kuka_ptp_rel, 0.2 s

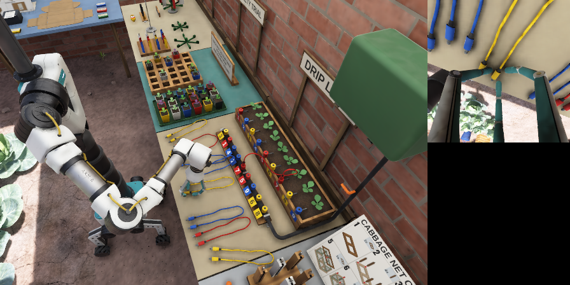R joints 49 48 -73 106 71 -92 142, 446 -237 21, -24 -1 -97, 5 -100 0, 34, tips 0 -24 200, 20 12 199, -20 12 200. Torso joints 427. Base. Camera 469 -840 1156, 10 61 -79, 98 -18 -1

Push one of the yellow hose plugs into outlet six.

PTP_REL {A1 0.13, A2 0.03, A3 -0.91, A4 -0.48, A5 -0.11, A6 0.92, A7 -0.18}
